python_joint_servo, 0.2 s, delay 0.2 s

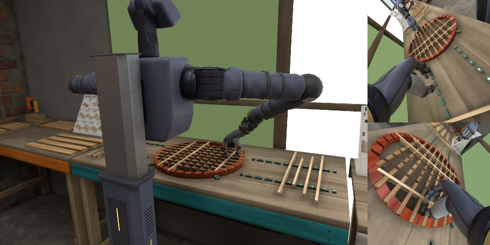R joints 84 56 -115 108 112 -36 -58, 422 -165 819, 0 0 -100, 0 100 0, 23, tips 15 28 125, 24 66 126, 7 66 126, -10 40 66, -21 38 57. L joints 78 77 -90 87 126 -74 -89, 450 400 914, 0 0 -100, 0 100 0, 24, tips 14 -27 124, 24 -66 126, 6 -66 125, -9 -40 66, -22 -39 59. Torso joints 692. Base. Camera -693 -573 1269, 83 50 -23, 50 -86 -4
right.servo_j([1.461, 0.969, -2.011, 1.879, 1.948, -0.620, -1.016])
right.gripper.move(0.023)
right.move_thumb(0.015, 0.028, 0.125)
right.move_index(0.024, 0.066, 0.126)
right.move_middle(0.007, 0.066, 0.126)
right.move_ring(-0.010, 0.040, 0.066)
right.move_little(-0.021, 0.038, 0.057)
left.servo_j([1.359, 1.340, -1.567, 1.523, 2.196, -1.294, -1.549])
left.gripper.move(0.024)
left.move_thumb(0.014, -0.027, 0.124)
left.move_index(0.024, -0.066, 0.126)
left.move_middle(0.006, -0.066, 0.125)
left.move_ring(-0.009, -0.040, 0.066)
left.move_little(-0.022, -0.039, 0.059)
torso.move(0.692)
base.move(0.000, 0.000, 0.000)

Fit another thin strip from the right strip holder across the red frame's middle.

right.servo_j([1.468, 0.973, -2.006, 1.885, 1.946, -0.630, -1.007])
right.gripper.move(0.022)
right.move_thumb(0.015, 0.027, 0.125)
right.move_index(0.024, 0.066, 0.125)
right.move_middle(0.007, 0.066, 0.125)
right.move_ring(-0.010, 0.040, 0.065)
right.move_little(-0.021, 0.038, 0.059)
left.move_thumb(0.015, -0.027, 0.124)
left.move_index(0.024, -0.067, 0.126)
left.move_little(-0.021, -0.039, 0.059)
